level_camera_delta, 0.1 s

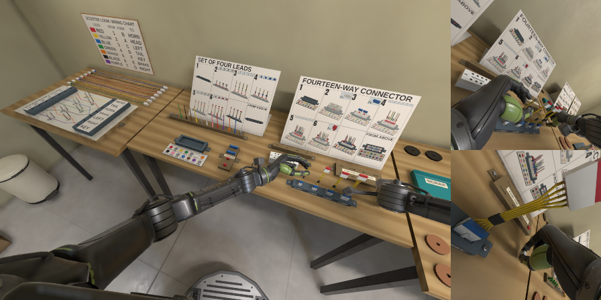R 557 604 283, 44 88 -16, 44 -7 89, 0, tips 15 37 125, 16 55 126, 6 45 64, -10 42 57, -21 41 52. L 281 520 366, 96 5 -27, -27 0 -96, 14, tips 15 -33 124, 23 -61 125, 6 -61 125, -10 -40 66, -21 -39 59. Base. Head 6 49. Camera 1426, 0 75 66, 100 0 0

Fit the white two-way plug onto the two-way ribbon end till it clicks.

R500506500500500499500t501507498i501492497m500500500r500500500l500500500 L500500500500500500499t500500500i500500500m500501500r500500500l500500499 B500500500
